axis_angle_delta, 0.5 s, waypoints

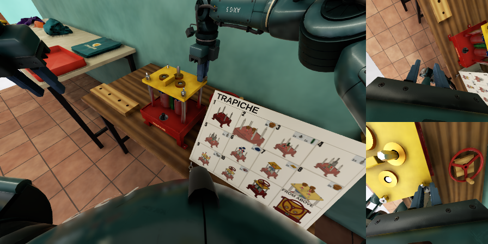R 588 -14 263, 0 -1 -100, 82 -58 0, 16. L 334 342 355, 25 8 -96, 34 -94 1, 34. Base. Head 6 48. Camera 107 8 532, 67 7 -74, 11 -99 0

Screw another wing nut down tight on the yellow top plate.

right position: 0.1 0.0 0.1; rotation: 0.10 -0.96 0.26 0.5; gripper: 5.0
left position: 0.0 0.0 0.0
base: 0.0 0.0 0.0
head: 0.2 0.0
